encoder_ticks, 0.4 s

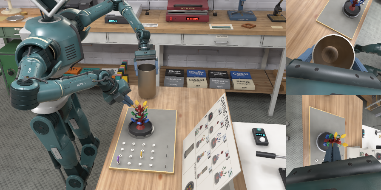R joints 105 74 -116 133 70 -43 -44, 420 -200 175, 46 40 -79, 79 21 57, 3. L joints 113 52 -131 111 -61 34 -38, 455 147 147, 14 -54 -83, -96 -26 0, 99. Torso joints 485. Base. Camera 631 -1253 866, -12 85 -52, 99 13 -2
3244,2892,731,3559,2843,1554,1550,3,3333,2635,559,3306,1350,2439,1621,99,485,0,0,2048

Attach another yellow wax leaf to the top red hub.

3239,2892,729,3558,2836,1558,1555,0,3338,2638,559,3309,1350,2442,1622,86,486,0,0,2048
